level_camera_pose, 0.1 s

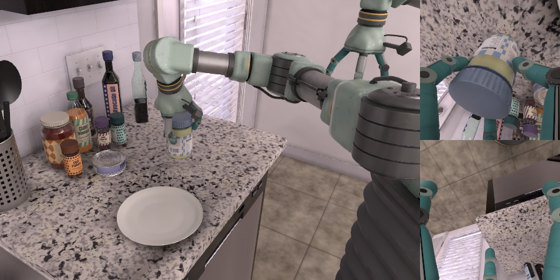R 372 306 807, 0 100 0, -99 0 -15, 142, tips 0 -82 147, 71 41 147, -71 41 147. L -70 450 822, 9 94 33, -26 34 -90, 66, tips 0 41 147, 36 -20 146, -36 -20 146. Camera 590, 2 51 86, 100 -3 0
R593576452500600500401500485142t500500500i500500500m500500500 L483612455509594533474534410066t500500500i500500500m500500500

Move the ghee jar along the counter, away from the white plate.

L491612462516594530457534416052t500484496i480511494m521510494
